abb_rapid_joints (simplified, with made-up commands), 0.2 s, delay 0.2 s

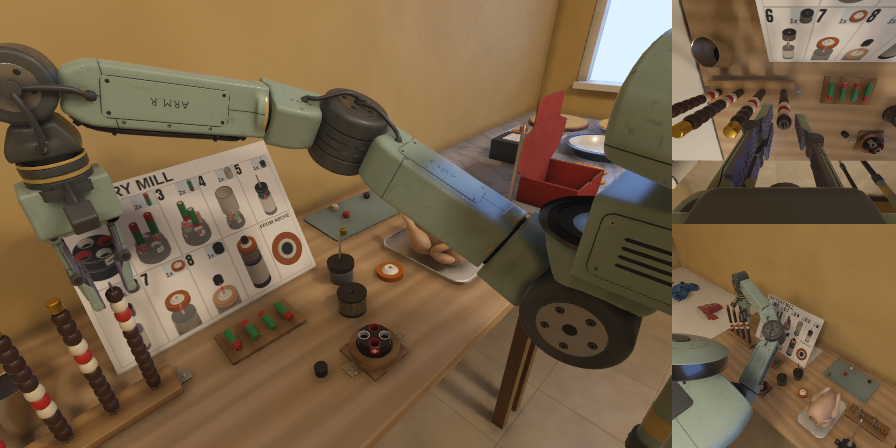R joints -7 115 -83 67 -69 105 -101, 641 406 217, 0 0 -100, 1 -100 0, 28. Torso joints 578. Base. Camera 153 421 510, 67 -55 -50, -65 -75 -5
MoveAbsJ [-7.1,115.5,-83.2,67.5,-68.6,105.2,-101.4], v10, fine, tool0;
g_MoveTo 28.3;
Set_torso [578.4];
Set_base [0.0,0.0,0.0];

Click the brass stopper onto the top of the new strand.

MoveAbsJ [-4.5,116.6,-81.0,76.2,-65.8,103.9,-94.6], v200, fine, tool0;
Set_base [0.1,0.0,0.0];
